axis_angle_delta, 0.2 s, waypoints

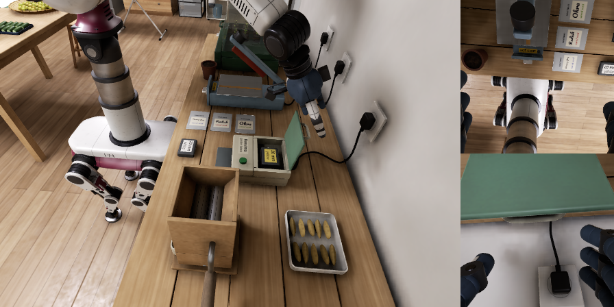R 762 -368 1005, 52 1 -86, -2 100 0, 85, tips 0 -52 145, 23 49 147, 0 50 147, -23 50 147. L 459 -40 1192, 0 0 -100, 0 -100 0, 126, tips 0 76 145, 23 -74 147, 0 -74 147, -23 -74 147. Camera 554 -898 1391, -2 70 -72, 100 7 4

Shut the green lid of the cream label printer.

right position: -1.6 -0.1 -1.7; thumb: 0.0 0.0 0.0; index: 0.0 0.1 0.0; middle: 0.0 0.0 0.0; ring: 0.0 0.0 0.0
left position: 0.0 0.0 0.0
